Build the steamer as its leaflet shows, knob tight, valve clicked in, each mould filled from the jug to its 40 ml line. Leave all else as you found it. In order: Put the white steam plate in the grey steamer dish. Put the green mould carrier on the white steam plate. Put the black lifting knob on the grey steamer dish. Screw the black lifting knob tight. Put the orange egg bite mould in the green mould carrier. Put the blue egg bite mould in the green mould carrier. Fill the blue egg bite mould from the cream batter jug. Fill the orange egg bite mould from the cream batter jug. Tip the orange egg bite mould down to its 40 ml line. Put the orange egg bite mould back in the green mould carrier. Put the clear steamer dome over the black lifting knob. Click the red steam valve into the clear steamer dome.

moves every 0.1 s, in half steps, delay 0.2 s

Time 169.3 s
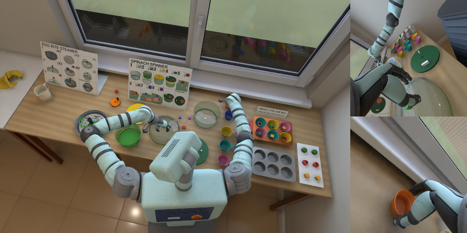C559 R604830468500600500545500589061t513503604i517577606m503575605e600776373 L488803402499600500400499492038t513486604i517435605m503436605e403747364

Rt500506500i500499500m500498499
Rt501510500i500496500m500496499
hold
Rt500509500i500495500m500495500
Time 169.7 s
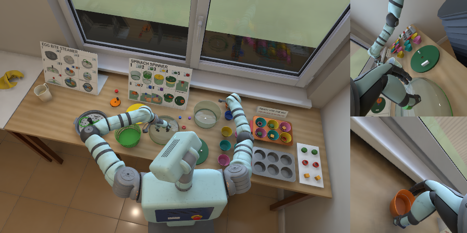C559 R604830468500600500545500589060t513504604i517577606m503575605e600776373 L488803402499600500400499492038t513486604i517435605m503436605e403747364

hold
hold
R501472498
R501446498
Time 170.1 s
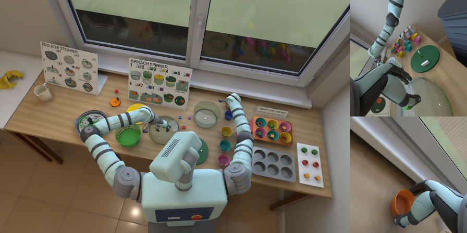C559 R604830468500600500545500589058t513505604i518576605m503575605e600776373 L488803402499600500400499492038t513486604i517435605m503436605e403747364

R499426496
R499414496
R497410497
R499412497
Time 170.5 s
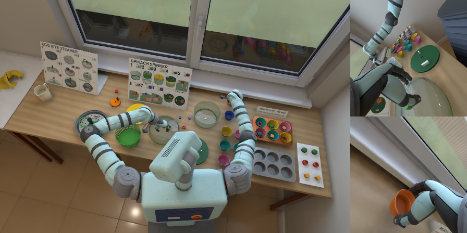C559 R604818468500600500545500589058t513505604i518576605m503575605e603774372 L488803402499600500400499492038t513486604i517435605m503436605e403747364

R499428497
R501448498
R499472497
hold
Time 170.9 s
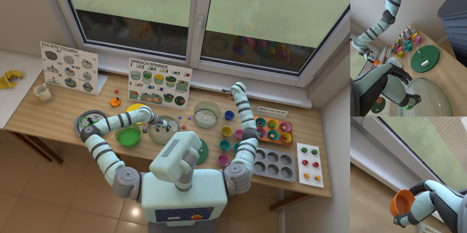C559 R605801468500600500545500589058t513505604i518576605m503575605e605768374 L488803402499600500400499492038t513486604i517435605m503436605e404747364

hold
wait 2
B500498496
B500491486
R503496497 B500482472
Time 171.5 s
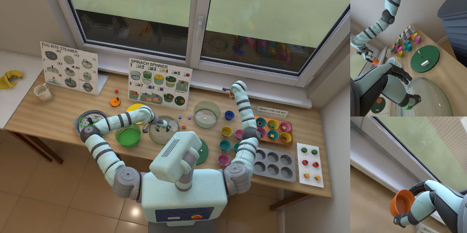C559 R604800468500600500545500589058t513505604i518576605m503575605e605768374 L488803402499600500400499492038t513486604i517435605m503436605e404747364

B499473459
B498465447
B498459437
B497456431
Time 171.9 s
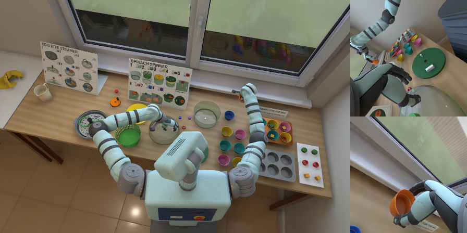C559 R624799460501600500552500585058t513505604i518576605m503575605e619768366 L503804403500600500400500500038t513486604i517435605m503436605e417747373

B497455429
B497456430
B497458434
B497462441
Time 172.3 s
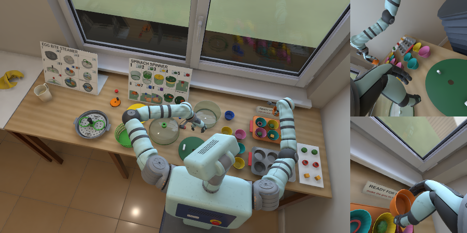C559 R677800432500600500569500573058t513505604i518576605m503575605e651768342 L546804401499600500402499520038t513486604i517435605m503436605e454747389

B498469451
B499477464
B500486479
hold
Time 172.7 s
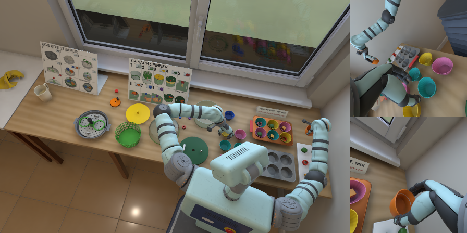C559 R717800399500600500581500559058t513505604i518576605m503575605e674768315 L583803392499600500407499538038t513486604i517435605m503436605e490747397

hold
hold
hold
hold
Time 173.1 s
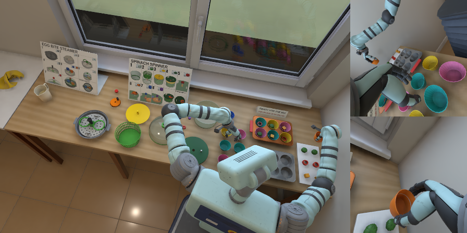C559 R723800392500600500583500556058t513505604i518576605m503575605e678768309 L589804390499600500409499541038t513486604i517435605m503436605e497747398

hold
hold
hold
L506502519500492500500t500501500i500499500m500498500
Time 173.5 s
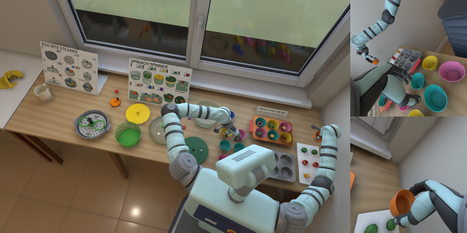C559 R723800392500600500583500556058t513505604i518576605m503575605e678768309 L589803390499600500409499541038t513486604i517435605m503436605e497747398

L520508541500484500500t500507500i500494500m500493500
L531512557500476500500t500512500i500488500m500488500
L538514570500470500500t500516500i500484500m500484500
L539516579501468498500t500515500i500487500m500485500
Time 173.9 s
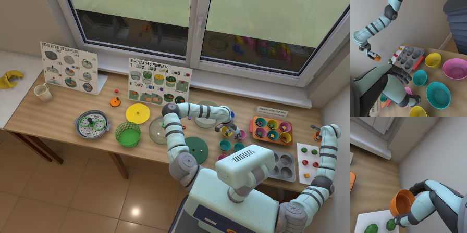C559 R723800392500600500583500556058t513505604i518576605m503575605e678768309 L591805394499600500407499535042t513488604i517433606m503433605e499748399

L538518580503466499500i500491500
L531520582503464499500m500496500
L523520584503464499500
L511520586503466499500
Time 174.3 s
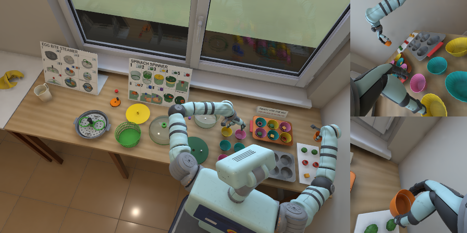C559 R723800392500600500583500556058t513505604i518576605m503575605e678768309 L600809411499600499401499513078t512506605i518415606m503415605e508751399

L502522589503468499500
L492522586503468499500e533514496
L485522577503470499500e529510495
L484516560503476499500
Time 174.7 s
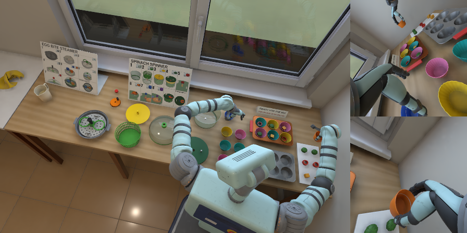C559 R723800392500600500583500556058t513505604i518576605m503575605e678768309 L603814431500600499401500487079t513507604i518416606m503414605e516755399

L488508542502484501500
L492504523502492501500
hold
hold
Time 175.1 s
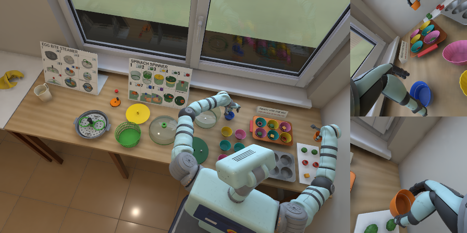C559 R723800392500600500583500556058t513505604i518576605m503575605e678768309 L601819445500600499405500470079t513507604i518416606m503414605e520756398

L497496497
L497498497
L497514495500498500500
L498528493
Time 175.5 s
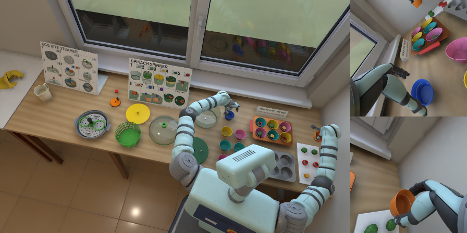C559 R723800392500600500583500556058t513505604i518576605m503575605e678768309 L601819446500600500405500469079t513507604i518416606m503414605e521757398

L497532495
L497528497
L499526496
L497524497
